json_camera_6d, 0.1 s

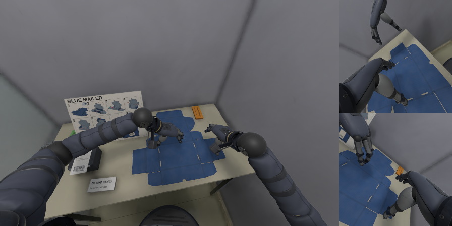R 201 134 576, -3 61 79, -20 -78 59, 96, tips 15 -12 123, 21 106 124, 4 106 125, -13 107 122, -28 104 102. L -2 146 593, -5 68 73, -97 15 -21, 96, tips 15 12 123, 21 -106 124, 4 -106 125, -13 -107 122, -28 -104 102. Base. Camera 703, 0 -69 -73
{"right": {"position": [0.201, 0.134, 0.576], "rotation": [-0.978, 0.145, -0.147, -0.204, -0.779, 0.593], "gripper": 0.096, "thumb": [0.015, -0.012, 0.123], "index": [0.021, 0.106, 0.124], "middle": [0.004, 0.106, 0.125], "ring": [-0.013, 0.107, 0.122], "little": [-0.028, 0.104, 0.102]}, "left": {"position": [-0.002, 0.146, 0.593], "rotation": [0.247, 0.715, -0.654, -0.968, 0.146, -0.205], "gripper": 0.096, "thumb": [0.015, 0.012, 0.123], "index": [0.021, -0.106, 0.124], "middle": [0.004, -0.106, 0.125], "ring": [-0.013, -0.107, 0.122], "little": [-0.028, -0.104, 0.102]}, "base": [0.000, 0.000, 0.000]}

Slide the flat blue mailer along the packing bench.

{"right": {"position": [0.201, 0.134, 0.576], "rotation": [-0.978, 0.145, -0.147, -0.204, -0.779, 0.593], "gripper": 0.096, "thumb": [0.015, -0.012, 0.123], "index": [0.021, 0.106, 0.124], "middle": [0.004, 0.106, 0.125], "ring": [-0.013, 0.107, 0.122], "little": [-0.028, 0.104, 0.102]}, "left": {"position": [0.019, 0.177, 0.583], "rotation": [0.136, 0.718, -0.682, -0.991, 0.099, -0.093], "gripper": 0.096, "thumb": [0.015, 0.012, 0.123], "index": [0.021, -0.106, 0.124], "middle": [0.004, -0.106, 0.125], "ring": [-0.013, -0.107, 0.122], "little": [-0.028, -0.104, 0.102]}, "base": [0.000, 0.000, 0.000]}
